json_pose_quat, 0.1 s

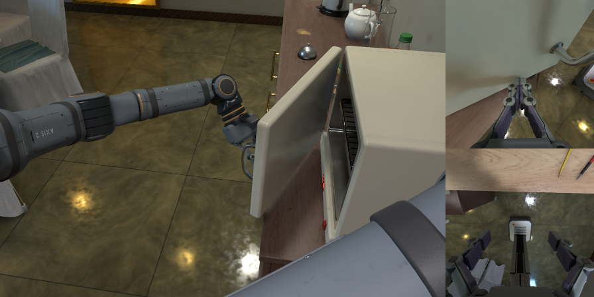R 606 23 1279, 0 0 -100, 0 -100 0, 106. L 486 625 962, 55 -39 -74, -71 -68 -17, 0. Camera 491 -100 1631, -11 76 -64, 99 16 1
{"right": {"position": [0.606, 0.023, 1.279], "rotation": [0.001, 1.000, 0.000, -0.001], "gripper": 0.106}, "left": {"position": [0.486, 0.625, 0.962], "rotation": [0.063, 0.845, -0.395, 0.354], "gripper": 0.000}}

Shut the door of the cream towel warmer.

{"right": {"position": [0.607, 0.023, 1.279], "rotation": [0.001, 1.000, 0.000, -0.002]}, "left": {"position": [0.531, 0.605, 0.960], "rotation": [0.015, 0.807, -0.437, 0.396]}}
